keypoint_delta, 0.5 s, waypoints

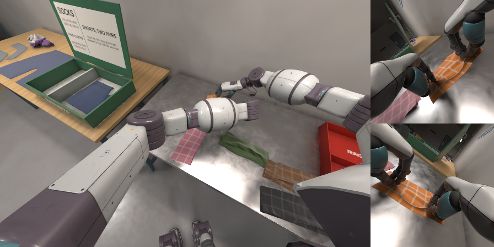R 244 634 651, -18 98 6, -92 -19 34, 0, tips 20 53 151, 30 67 154, 6 66 153. L 176 636 511, -17 98 14, 74 22 -64, 0, tips 23 -53 151, 30 -72 154, 6 -69 152. Base. Head -14 54. Camera 672, 0 81 58, 100 0 0

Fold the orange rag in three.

R506505497497500501497500501t505526488i499480491m501492497 L506504496498500503498499503t503476489i499519492m500506497 E501500
